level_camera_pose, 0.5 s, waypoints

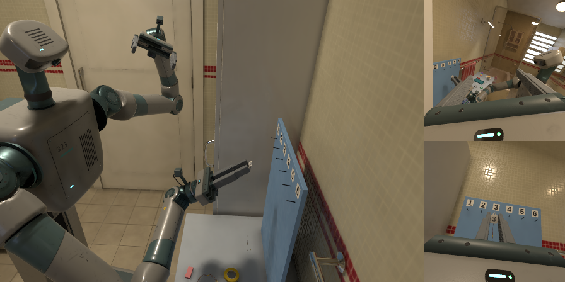R 108 508 686, 84 -55 -1, -3 -3 -100, 21. L -193 249 958, 15 7 -99, -89 -43 -16, 128. Camera 952, 1 52 85, 100 -1 0
R527627421584445499497497400021 L452562489515507401411457484128

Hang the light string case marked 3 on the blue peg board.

R538621420575434496494500400014
